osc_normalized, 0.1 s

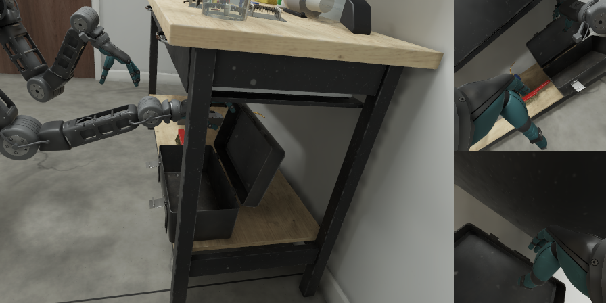R 768 -236 329, 85 0 -53, 53 0 85, 65, tips 15 7 125, 21 87 125, 4 87 125, -12 87 122. L 457 52 329, 0 0 -100, -100 0 0, 96, tips 15 12 123, 21 -106 124, 4 -106 125, -13 -107 122. Base. Camera 485 -1159 722, 29 83 -47, 96 -25 14

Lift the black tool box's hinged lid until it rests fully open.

[-0.147, -0.002, -0.023, -0.001, -0.031, -0.001, -0.36, 0.000, 0.000, 0.000, 0.000, 0.000, 0.000, 0.000, 0.000, 0.000, 0.000, 0.000, 0.000, 0.000, 0.000, 0.000, 0.000, 0.000, 0.000, -1.00, 0.000, 0.000, 0.000, 0.000, 0.000, 0.000, 0.000, 0.000, 0.000, 0.000, 0.000, 0.000, 0.000, 0.000, 0.000]
